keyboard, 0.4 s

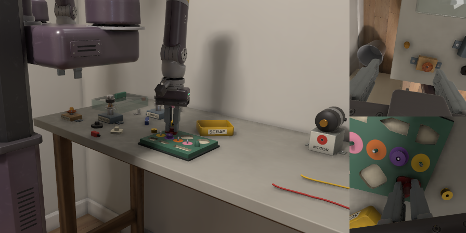R -1 319 1025, 0 100 1, -98 0 22, 14. L -390 204 1297, 0 100 -1, 78 0 -63, 94. Base. Camera 356, 1 27 96, 100 -2 0

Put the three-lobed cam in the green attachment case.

R> d1 f2 x14
